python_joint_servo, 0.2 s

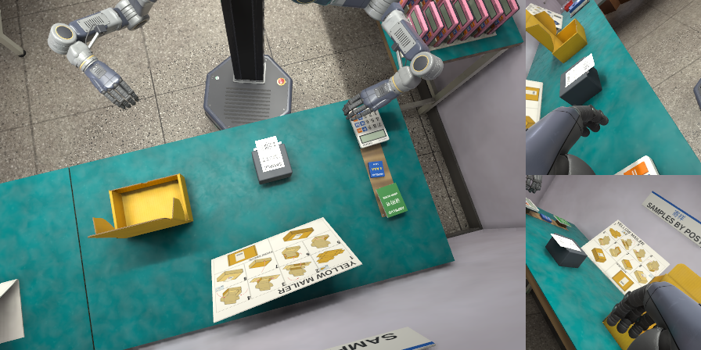R joints 98 38 -55 103 98 -97 -58, 368 -329 948, 26 34 -90, 56 71 43, 45, tips 15 17 125, 21 77 125, 4 77 125, -12 78 122, -27 80 110. L joints 98 65 -70 84 100 -101 -80, 331 453 905, 0 -1 -100, -39 92 -1, 96, tips 15 23 117, 21 -116 118, 4 -117 119, -12 -117 115, -28 -114 95. Torso joints 540. Base. Camera 802 143 1937, -19 -2 -98, -6 100 0
right.servo_j([1.716, 0.665, -0.967, 1.795, 1.713, -1.691, -1.016])
right.gripper.move(0.045)
right.move_thumb(0.015, 0.017, 0.125)
right.move_index(0.021, 0.077, 0.125)
right.move_middle(0.004, 0.077, 0.125)
right.move_ring(-0.012, 0.078, 0.122)
right.move_little(-0.027, 0.080, 0.110)
left.servo_j([1.707, 1.126, -1.228, 1.470, 1.745, -1.763, -1.394])
left.gripper.move(0.096)
left.move_thumb(0.015, 0.023, 0.117)
left.move_index(0.021, -0.116, 0.118)
left.move_middle(0.004, -0.117, 0.119)
left.move_ring(-0.012, -0.117, 0.115)
left.move_little(-0.028, -0.114, 0.095)
torso.move(0.540)
base.move(0.000, 0.000, 0.000)

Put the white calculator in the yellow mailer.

right.servo_j([1.717, 0.665, -0.966, 1.791, 1.715, -1.693, -1.020])
right.move_thumb(0.015, 0.017, 0.124)
right.move_index(0.021, 0.078, 0.125)
left.servo_j([1.709, 1.125, -1.228, 1.478, 1.745, -1.762, -1.389])
left.move_ring(-0.012, -0.117, 0.116)
base.move(0.009, 0.034, -0.022)
